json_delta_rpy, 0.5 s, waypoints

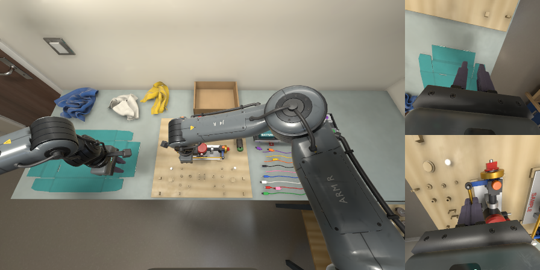R 410 65 83, 0 1 -100, 100 0 0, 5. L 348 331 171, 0 0 -100, -100 1 0, 25. Base. Head 0 66. Camera 220 0 770, 41 0 -91, 0 -100 0

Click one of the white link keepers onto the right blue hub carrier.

{"right": {"position": {"x": 0.0, "y": 0.2, "z": -1.4}, "rotation": {"roll": -0.6, "pitch": 0.0, "yaw": 0.0}, "grip": 0.26}, "left": {"position": {"x": -0.1, "y": 0.2, "z": 0.2}}}
